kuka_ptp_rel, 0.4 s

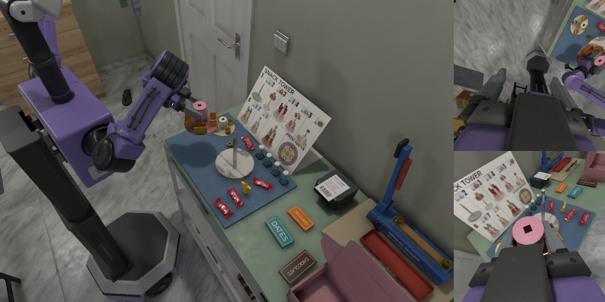R joints 133 5 51 116 44 123 -74, 462 -148 259, 50 -72 -47, -82 -57 0, 56. L joints 157 34 55 78 16 -144 93, 443 226 543, 0 0 -100, 0 -100 0, 94. Torso joints 789. Base. Camera -56 -882 1056, 43 48 -76, 74 -67 0

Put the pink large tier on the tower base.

R: PTP_REL {A1 5.53, A2 2.87, A3 -6.54, A4 -8.00, A5 5.63, A6 5.10, A7 -7.96}
R: GRIP(46.2)
L: PTP_REL {A1 0.00, A2 -0.09, A3 0.01, A4 -0.03, A5 0.03, A6 0.01, A7 0.04}
